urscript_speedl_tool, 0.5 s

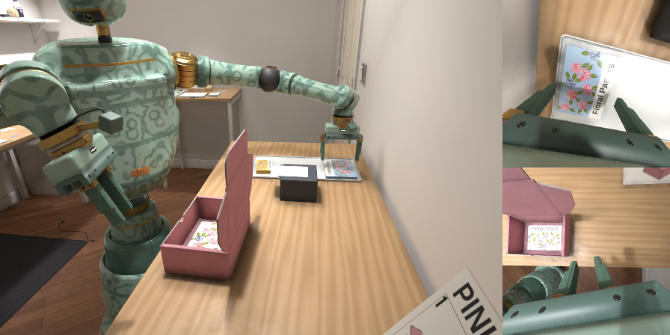R -224 263 436, 38 92 2, 5 0 -100, 30. L 307 419 1030, 1 100 -1, -99 1 14, 109. Base. Camera 474, -1 40 92, 100 3 0

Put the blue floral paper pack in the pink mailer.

speedl(in_tool([0.000, 0.000, 0.000, 0.00, 0.00, 0.00]), a=5) # right
rq_move(187) # right
speedl(in_tool([0.006, -0.002, 0.072, 0.00, -0.01, 0.00]), a=5) # left
rq_move(11) # left
set_base([0.000, 0.000, 0.000])
